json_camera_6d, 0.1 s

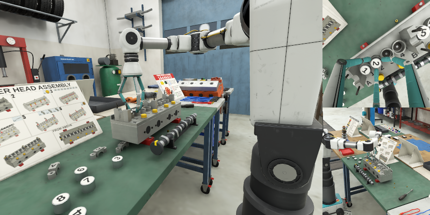R -117 7 705, 4 97 23, 100 -2 -8, 38, tips 0 -26 199, 21 13 198, -23 14 199. Base. Camera 1083, -4 -97 -23
{"arm": {"position": [-0.117, 0.007, 0.705], "rotation": [0.076, -0.232, 0.970, 0.996, -0.017, -0.082], "gripper": 0.038, "thumb": [0.000, -0.026, 0.199], "index": [0.021, 0.013, 0.198], "middle": [-0.023, 0.014, 0.199]}, "base": [0.000, 0.000, 0.000]}

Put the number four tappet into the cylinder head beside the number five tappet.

{"arm": {"position": [-0.117, 0.007, 0.705], "rotation": [0.076, -0.232, 0.970, 0.996, -0.017, -0.082], "gripper": 0.051, "thumb": [0.000, -0.032, 0.200], "index": [0.027, 0.016, 0.199], "middle": [-0.028, 0.017, 0.199]}, "base": [0.000, 0.000, 0.000]}
